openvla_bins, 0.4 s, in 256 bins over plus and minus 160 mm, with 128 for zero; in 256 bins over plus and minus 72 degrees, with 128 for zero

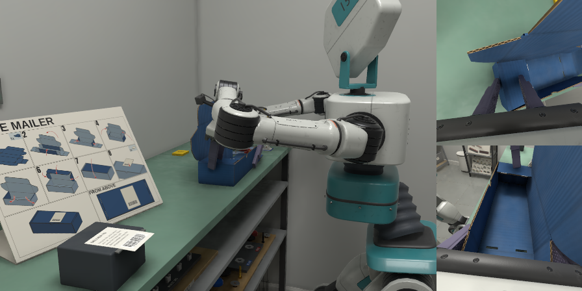R 70 62 1517, -28 72 -64, -94 -6 34, 124. L -9 47 1302, -13 76 63, 41 -54 74, 46. Base. Camera 1249, -1 -98 -20

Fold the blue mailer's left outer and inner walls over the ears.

128 128 128 128 128 128 245 130 149 130 107 120 134 77 128 128 128
